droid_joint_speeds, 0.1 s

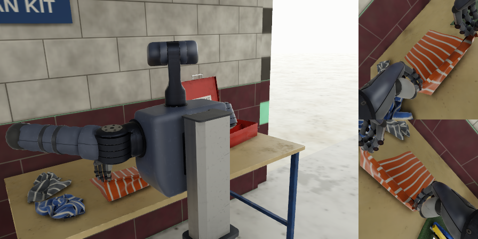R joints 62 44 -80 126 40 -79 68, 451 -104 103, -10 0 -100, 97 23 -9, 0, tips 16 46 122, 19 59 125, 4 56 124, -13 52 122, -28 54 109. L joints 95 43 -116 125 46 -60 83, 458 112 107, -9 0 -100, -96 27 8, 0, tips 15 -46 121, 21 -58 125, 5 -55 123, -12 -53 121, -28 -55 109. Torso joints 729. Base. Camera -733 539 697, 79 -56 -25, -58 -81 -4

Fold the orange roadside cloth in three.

[0.02, 0.00, 0.02, -0.02, 0.03, 0.00, -0.02, 1.00, 0.000, 0.000, 0.000, 0.000, 0.000, 0.000, 0.000, 0.000, 0.000, 0.000, 0.000, 0.000, 0.000, 0.000, 0.000, 0.03, -0.01, 0.01, -0.05, 0.13, 0.03, -0.08, 1.00, 0.000, 0.000, 0.000, 0.000, 0.000, 0.000, 0.000, 0.000, 0.000, 0.000, 0.000, 0.000, 0.000, 0.000, 0.000, 0.000, 0.000, 0.000, 0.00]
